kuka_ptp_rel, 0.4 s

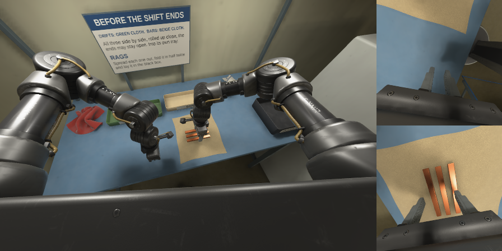R joints 83 9 -112 95 -67 -9 74, 467 -79 35, 0 0 -100, 98 19 0, 72. L joints 88 14 -118 130 -68 -19 123, 340 138 73, 0 0 -100, -98 -19 0, 25. Torso joints 837. Base. Head -3 57. Camera 120 -4 670, 54 -3 -84, -5 -100 0

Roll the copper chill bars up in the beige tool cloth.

R: PTP_REL {A1 -0.01, A2 -0.60, A3 0.04, A4 -2.75, A5 0.26, A6 1.07, A7 -1.95}
R: GRIP(97.5)
